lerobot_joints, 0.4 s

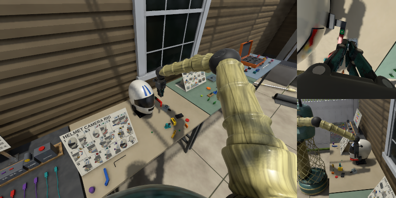R joints 107 30 39 68 118 59 7, 932 -349 1021, 3 -6 -100, 30 -95 7, 6. Torso joints 825. Base. Head -15 40. Camera 133 -24 1683, 74 -19 -64, -26 -97 0
{"j1.pos": 106.8, "j2.pos": 30.2, "j3.pos": 39.4, "j4.pos": 68.1, "j5.pos": 118.5, "j6.pos": 59.2, "j7.pos": 6.9, "grip.pos": 5, "t1.pos": 825.3, "forward.pos": 0.0, "left.pos": 0.0, "turn_left.pos": 0.0, "pan.pos": -14.8, "tilt.pos": 40.1}

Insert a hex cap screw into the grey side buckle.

{"j1.pos": 105.5, "j2.pos": 30.8, "j3.pos": 41.1, "j4.pos": 66.9, "j5.pos": 121.3, "j6.pos": 60.6, "j7.pos": 5.9, "grip.pos": 0, "t1.pos": 825.4, "forward.pos": 0.0, "left.pos": 0.0, "turn_left.pos": 0.0, "pan.pos": -14.7, "tilt.pos": 40.1}
